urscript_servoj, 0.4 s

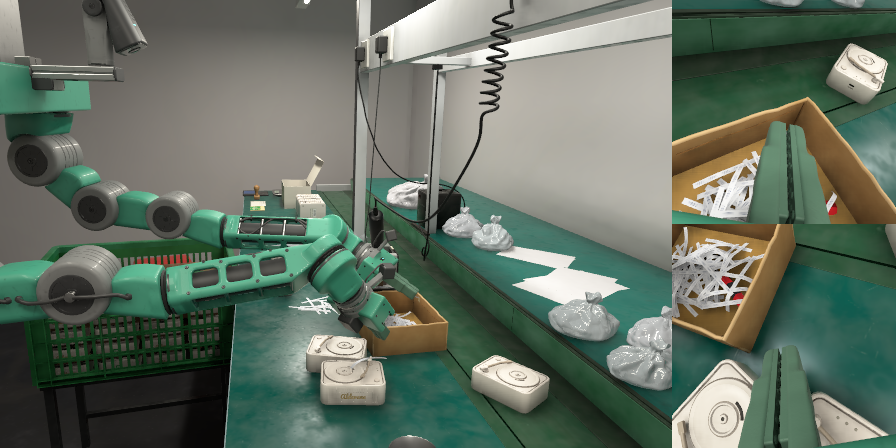R joints 0 15 67 16 46 -77 163, 714 -143 76, 53 38 -75, 58 -82 -1, 1. L joints -11 48 22 19 49 -41 146, 825 -10 99, 72 -50 -47, -57 -82 0, 1. Torso joints 162. Base. Camera 469 -1010 515, 16 96 -23, 99 -16 1
servoj([-0.0022, 0.2574, 1.1743, 0.2806, 0.8095, -1.3375, 2.8412]) # right
rq_move(253) # right
servoj([-0.1883, 0.8464, 0.3777, 0.3292, 0.8534, -0.7211, 2.5467]) # left
rq_move(252) # left
set_torso([0.162])
set_base([0.000, 0.000, 0.0000])

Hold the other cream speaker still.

rq_move(186) # right
servoj([-0.1884, 0.8451, 0.3783, 0.3293, 0.8523, -0.7210, 2.5480]) # left
rq_move(215) # left
